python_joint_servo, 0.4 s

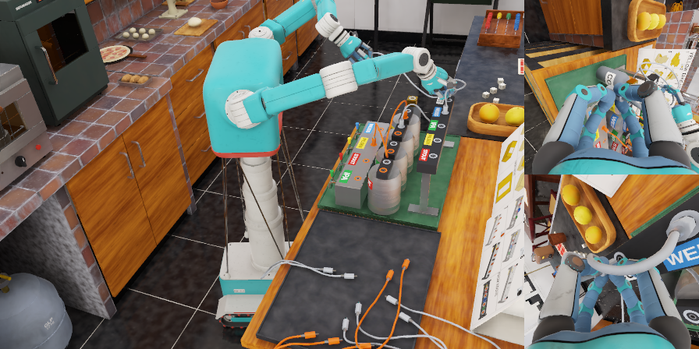R joints 110 37 -103 60 -69 43 59, 698 -97 239, 58 30 -76, -81 33 -48, 5, tips 0 -14 121, 4 0 116, 0 5 116, -15 0 121. L joints 95 64 -68 133 -117 76 121, 457 134 250, 69 -22 -69, 68 49 54, 5, tips 0 13 121, 3 0 116, 0 -6 116, -15 0 121. Torso joints 452. Base. Camera 312 -1725 1138, -13 79 -59, 99 9 -11
right.servo_j([1.922, 0.647, -1.802, 1.053, -1.199, 0.748, 1.023])
right.gripper.move(0.005)
right.move_thumb(0.000, -0.014, 0.121)
right.move_index(0.004, 0.000, 0.116)
right.move_middle(0.000, 0.005, 0.116)
right.move_ring(-0.015, 0.000, 0.121)
left.servo_j([1.653, 1.125, -1.193, 2.326, -2.035, 1.327, 2.110])
left.gripper.move(0.005)
left.move_thumb(0.000, 0.013, 0.121)
left.move_index(0.003, 0.000, 0.116)
left.move_middle(0.000, -0.006, 0.116)
left.move_ring(-0.015, 0.000, 0.121)
torso.move(0.452)
base.move(0.000, 0.000, 0.000)

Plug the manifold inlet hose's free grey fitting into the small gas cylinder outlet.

right.servo_j([1.922, 0.641, -1.845, 1.065, -1.181, 0.708, 1.029])
right.gripper.move(0.000)
right.move_thumb(0.000, 0.010, 0.105)
right.move_index(-0.016, 0.000, 0.099)
right.move_middle(0.000, -0.016, 0.100)
right.move_ring(0.019, 0.000, 0.095)
left.servo_j([1.652, 1.125, -1.194, 2.325, -2.037, 1.326, 2.110])
left.gripper.move(0.000)
left.move_thumb(-0.003, -0.009, 0.105)
left.move_index(-0.026, 0.000, 0.085)
left.move_middle(0.000, 0.025, 0.084)
left.move_ring(0.027, -0.005, 0.070)
